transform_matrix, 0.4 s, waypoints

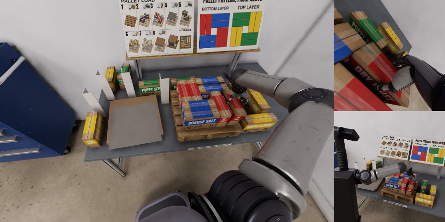R 420 -554 174, 6 19 -98, -26 -94 -20, 51, tips 12 7 105, 18 71 105, 3 71 105, -11 71 102. Base. Head -23 53. Camera 119 -33 730, 56 -23 -80, -39 -92 0
matrix: 0.963 -0.263 0.059 0.420 -0.270 -0.944 0.192 -0.554 0.006 -0.200 -0.980 0.174; gripper: 0.051; thumb: 0.012 0.007 0.105; index: 0.018 0.071 0.105; middle: 0.003 0.071 0.105; ring: -0.011 0.071 0.102
base: 0.000 0.000 0.000
head: -0.401 0.921

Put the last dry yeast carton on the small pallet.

matrix: 0.963 -0.265 0.051 0.419 -0.270 -0.943 0.196 -0.558 -0.004 -0.202 -0.979 0.188; gripper: 0.058; thumb: 0.013 0.003 0.105; index: 0.018 0.075 0.106; middle: 0.003 0.075 0.105; ring: -0.011 0.076 0.102
